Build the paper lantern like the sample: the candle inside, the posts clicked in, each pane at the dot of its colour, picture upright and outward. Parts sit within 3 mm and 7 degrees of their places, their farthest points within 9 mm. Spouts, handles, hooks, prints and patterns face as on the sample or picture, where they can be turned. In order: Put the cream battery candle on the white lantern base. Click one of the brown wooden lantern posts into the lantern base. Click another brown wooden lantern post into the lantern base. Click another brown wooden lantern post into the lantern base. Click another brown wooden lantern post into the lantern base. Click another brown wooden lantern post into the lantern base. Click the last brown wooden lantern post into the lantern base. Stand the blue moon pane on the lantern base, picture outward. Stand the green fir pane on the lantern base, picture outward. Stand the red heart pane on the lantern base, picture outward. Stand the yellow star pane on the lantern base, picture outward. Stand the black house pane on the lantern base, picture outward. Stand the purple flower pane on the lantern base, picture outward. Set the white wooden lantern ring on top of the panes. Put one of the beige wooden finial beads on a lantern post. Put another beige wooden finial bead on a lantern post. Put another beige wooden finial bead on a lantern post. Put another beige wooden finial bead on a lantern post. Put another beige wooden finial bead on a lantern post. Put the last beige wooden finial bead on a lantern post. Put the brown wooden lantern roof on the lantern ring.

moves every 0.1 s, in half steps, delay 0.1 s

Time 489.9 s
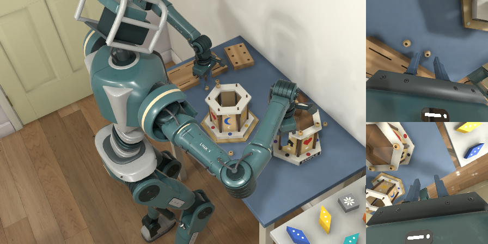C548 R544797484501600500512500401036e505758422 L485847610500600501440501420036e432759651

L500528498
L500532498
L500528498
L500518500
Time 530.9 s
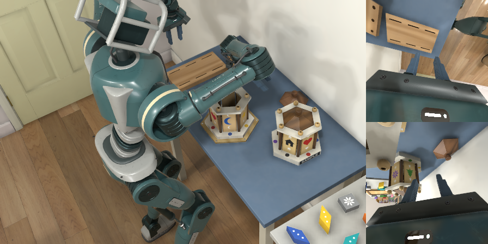C548 R548816567558579480533500594047e529742511 L457797625500600501415501448036e390745657

R578556538506490515500
R578554538506490515500
R570550535504490513500
R561544532505492511500
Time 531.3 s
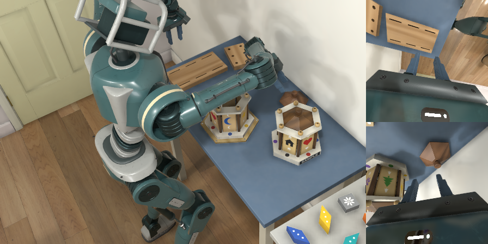C548 R565828575550585486526500596047e530753514 L457797625500600501415501448036e390745657

R543532524503494508500
R528522518501496506500
R515512510
hold
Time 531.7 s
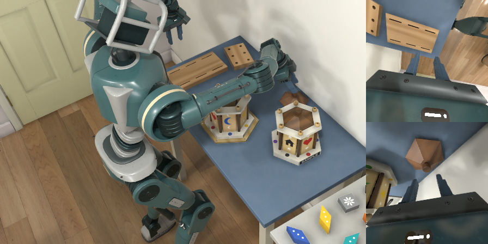C548 R574834579545588489523501597047e529759518 L457797625500600501415501448036e390745657

hold
hold
R498510500502500498500
R498522500
